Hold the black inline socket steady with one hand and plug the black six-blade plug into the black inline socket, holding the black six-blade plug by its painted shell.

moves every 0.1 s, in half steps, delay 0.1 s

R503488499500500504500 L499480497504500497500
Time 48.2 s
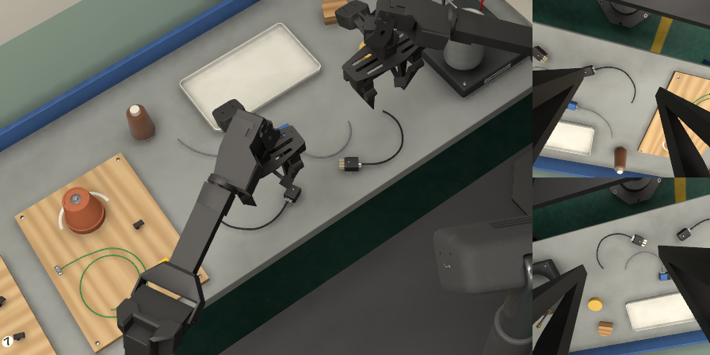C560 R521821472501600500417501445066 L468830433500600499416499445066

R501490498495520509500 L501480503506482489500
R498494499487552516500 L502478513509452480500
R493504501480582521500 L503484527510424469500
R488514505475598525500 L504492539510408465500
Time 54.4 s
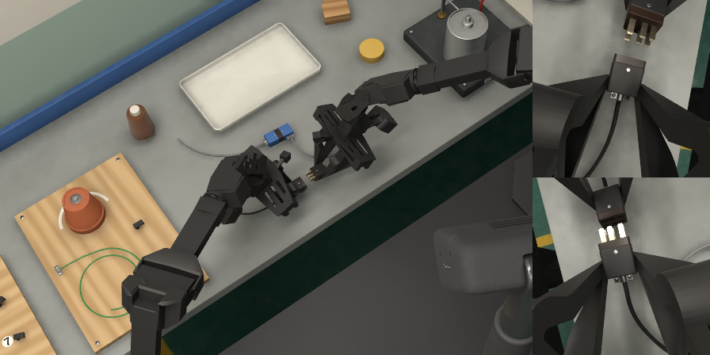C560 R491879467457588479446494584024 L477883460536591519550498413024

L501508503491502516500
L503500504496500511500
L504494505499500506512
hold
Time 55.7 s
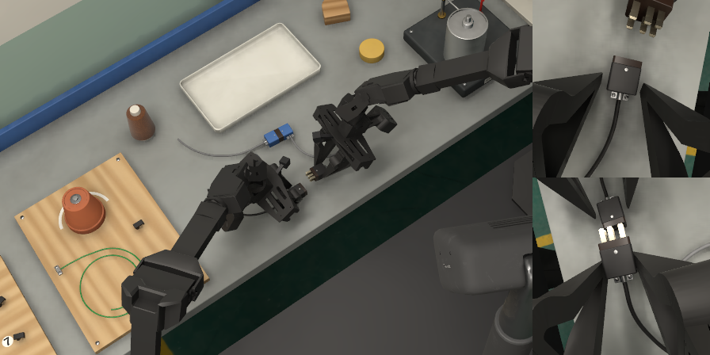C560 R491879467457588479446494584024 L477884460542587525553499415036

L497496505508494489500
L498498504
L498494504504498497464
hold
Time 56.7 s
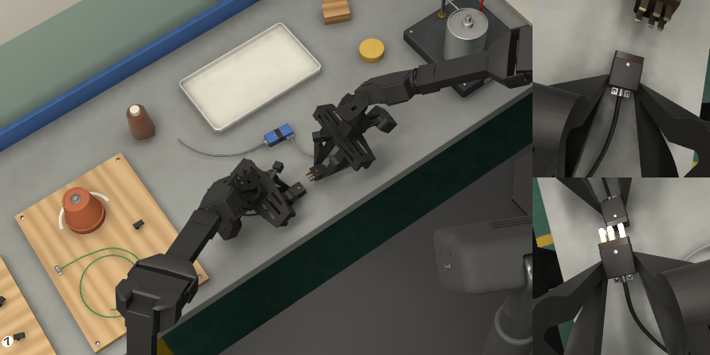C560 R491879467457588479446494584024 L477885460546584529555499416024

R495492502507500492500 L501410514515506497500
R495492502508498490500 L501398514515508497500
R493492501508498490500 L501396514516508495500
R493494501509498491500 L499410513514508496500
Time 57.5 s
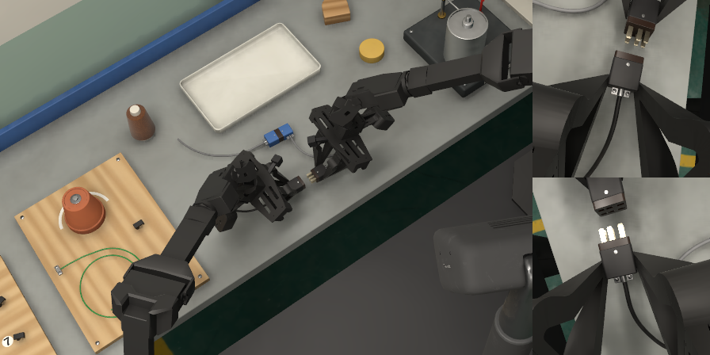C560 R492880468467593485445494583024 L477879460547584528550501413024

hold
hold
hold
R487488499504500502500
R481488501506498501500
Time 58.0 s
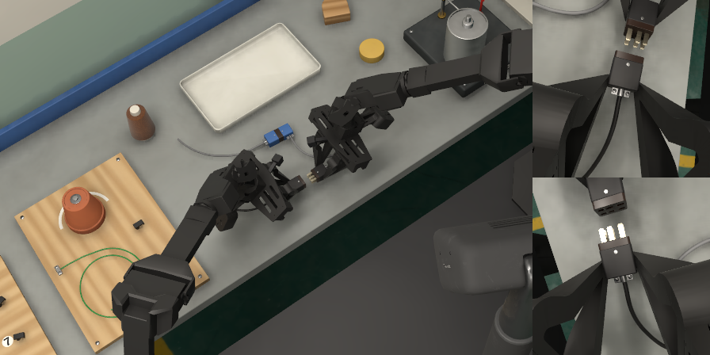C560 R492880468468593485445494583024 L477879460547583528550501413024

R476488498
R478490495
R481490494
hold
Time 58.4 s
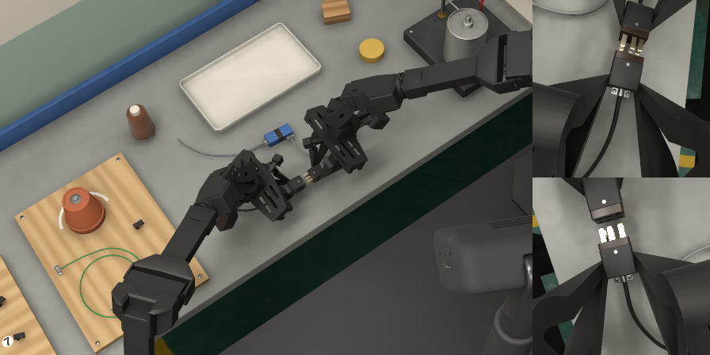C560 R489880468468594487444492583024 L477879460547583528550501413024

hold
hold
R489488499
R488486498
R489486496499502502500
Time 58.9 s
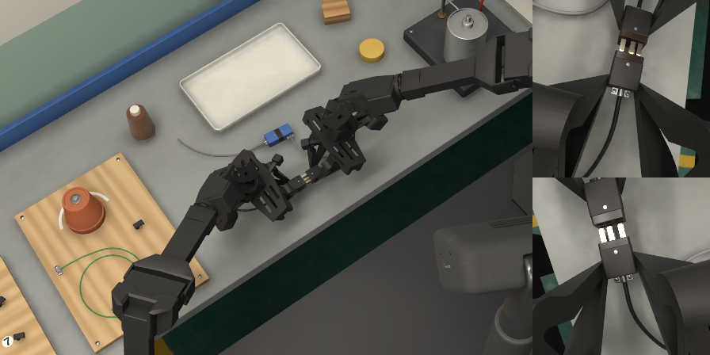C560 R489880468468594487444492583024 L477879460547583528550501413024

R489488496
hold
R490488497500500504500
hold
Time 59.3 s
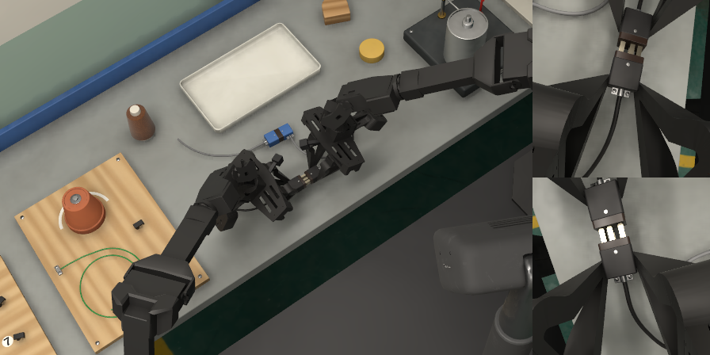C560 R488879467469594487445493583024 L477879460547583528550501413024

hold
R489484496 L511484506503500499500
R487480495501500507500 L511488504503502499500
R486476497 L511490504
R484474496 L512494502501502498500
R484474496500500509500
L511494501
R484474496
hold
L511494501
R482478492 L515492501
R477480487 L521488500504504497500
R474482481 L526484498505504496500
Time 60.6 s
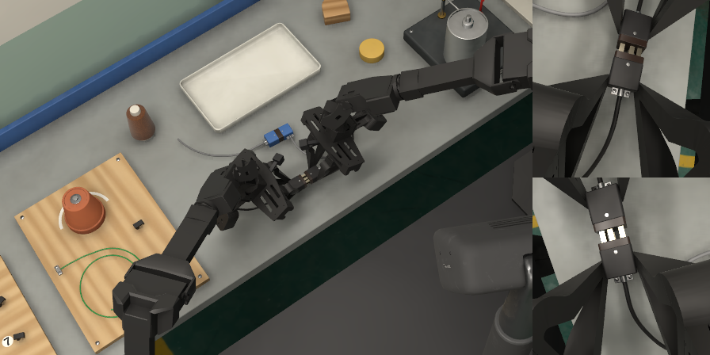C560 R488879468468594488445492583024 L477879461547584528550501413024

R470480476499498511500 L532480499
R465476472499498513500 L538476498506504494500
R464474466499498515500 L545474497
R459470462498498517500 L549470497507504492500
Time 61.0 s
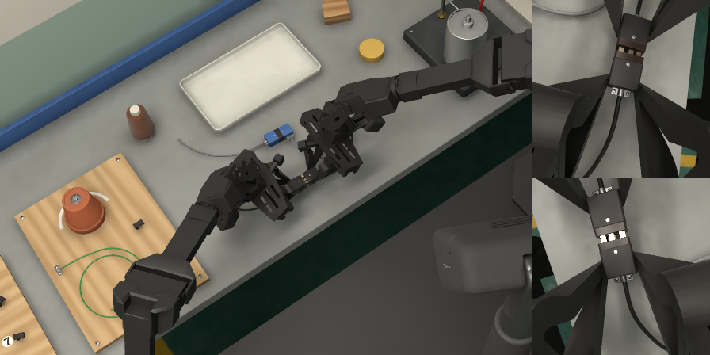C560 R487880467468594488445492583024 L477880461547584528550501413024

R458466456497496519500 L557466497508504490500
L559466496
R460464457
hold
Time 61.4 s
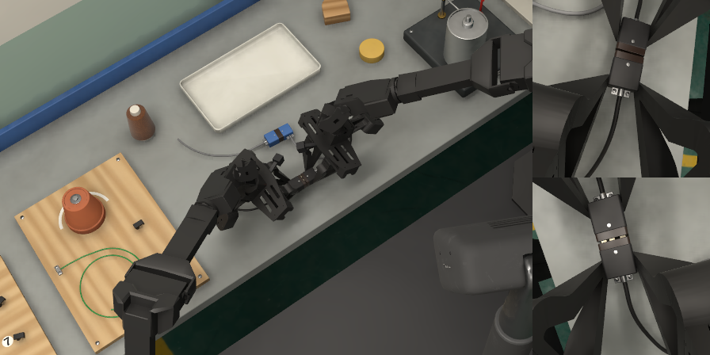C560 R486880467467594488445491583024 L477880461547584528550501413024

hold
R475474470496498511500 L543472496507504492500
R485484482498498508500 L526480498503502495500
R492494493498500504500 L511488501502502496500
R501504503500500500500 L499498502501500498500
R503514504 L495508502500500500500
R503520504500500500500 L496514503
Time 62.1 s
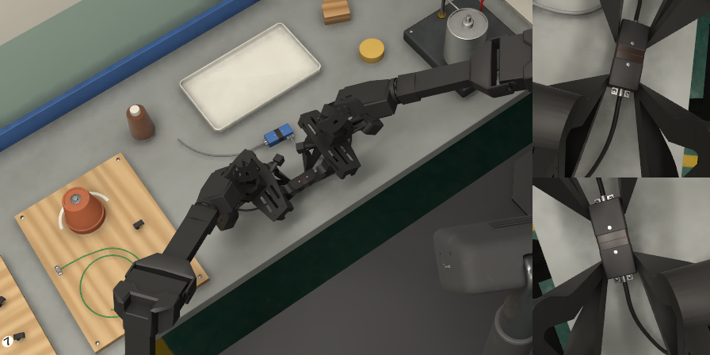C560 R486881466467594488445491583024 L477880461547584528550501413024

R499524502499500502500 L498518504
R498524499 L503518504501498498500
R496520498499498502500 L503514504
R496514498 L505508503
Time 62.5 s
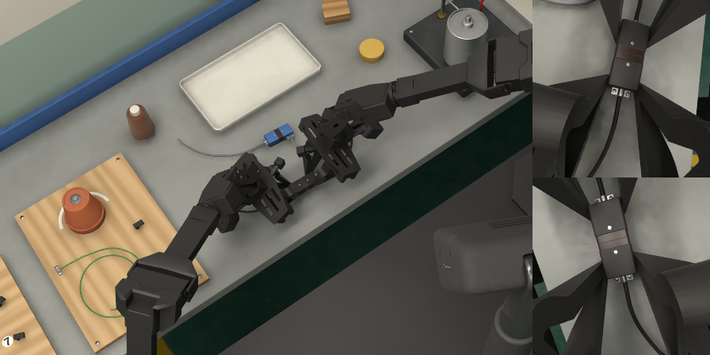C560 R486884466467593488445492583024 L477884461547584527549501413024

R496508498 L505502503
hold
hold
R496498498499500502512 L504494502501500498512
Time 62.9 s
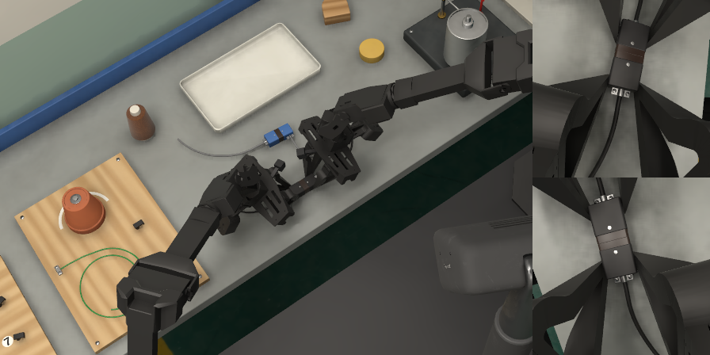C560 R486886466467593487445492583024 L477885461547584527549501413024

hold
hold
R497498496
R496492498501500503500 L503484504
R494464499501500507500 L500456504506500497500
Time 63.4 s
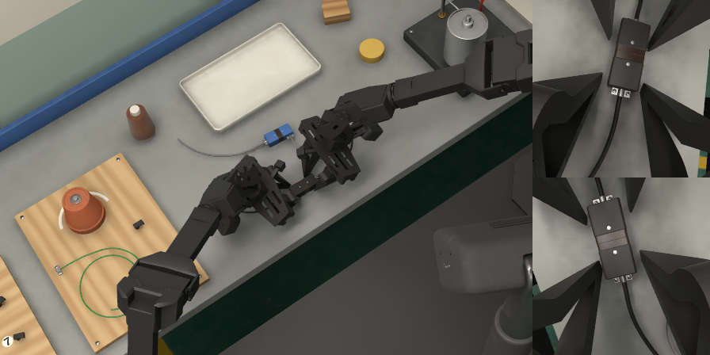C560 R486886466467593487445492583035 L477886461547584527550500413036

R492430502501500510514 L495422504511500497514
R496398507502500513500 L484392500
R503366511502500513521 L474362493513500498521
R508342518 L466342483
R517334523 L458338477
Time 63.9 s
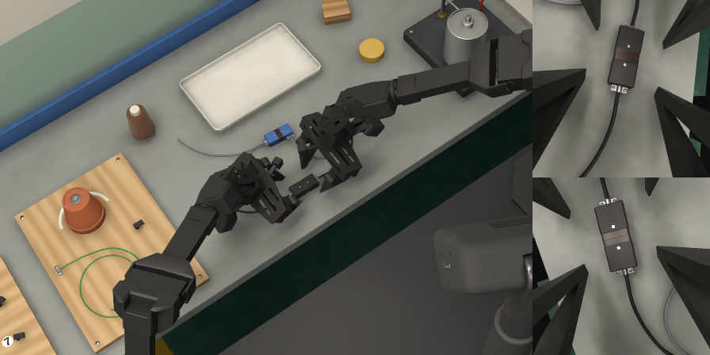C560 R487881467467594487445492583066 L476880460547584527549501413066

R519338524502502513500 L458340477511498497500
R518352521 L459350482
R511382513 L472380489
L482412495511500497500
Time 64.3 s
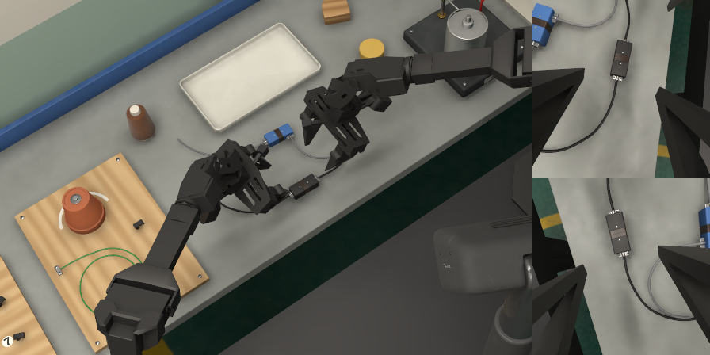C560 R491863469466593487445492583066 L470863456547584528549502413066

R500438504
hold
hold
hold
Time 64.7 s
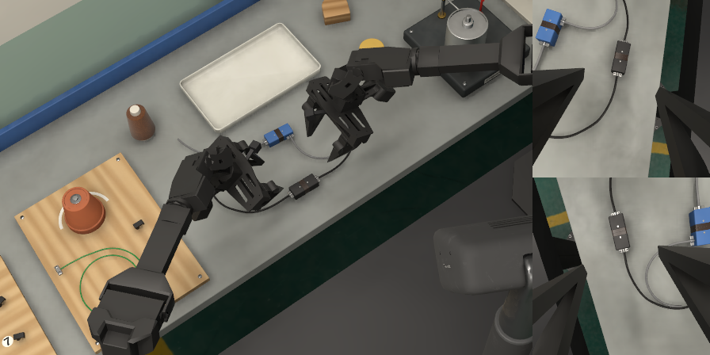C560 R492858470466593487445491583066 L468858455547584528550501413066

hold
hold
hold
hold
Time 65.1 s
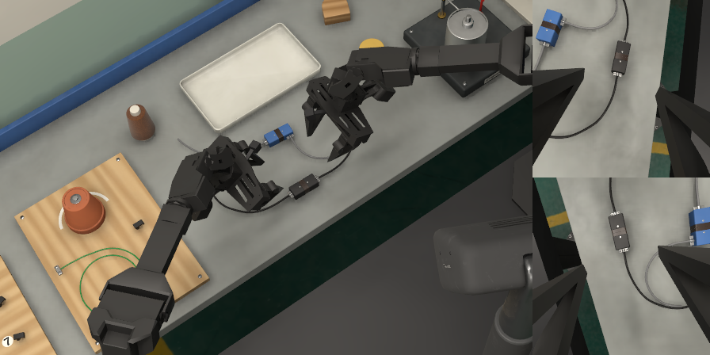C560 R492858470466593487445491583066 L468858455547584528550501413066

hold
hold
hold
hold
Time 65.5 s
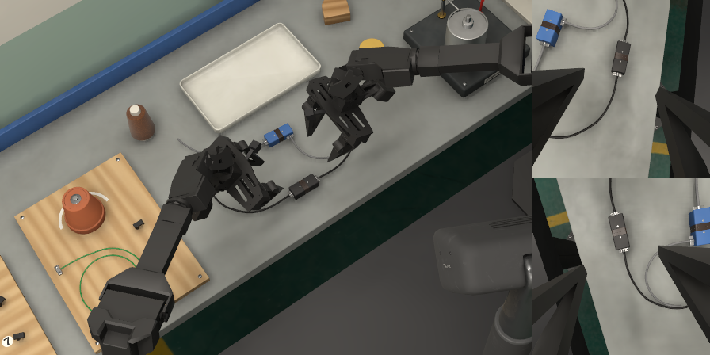C560 R492858470466593487445491583066 L468858455547584528550502413066

done
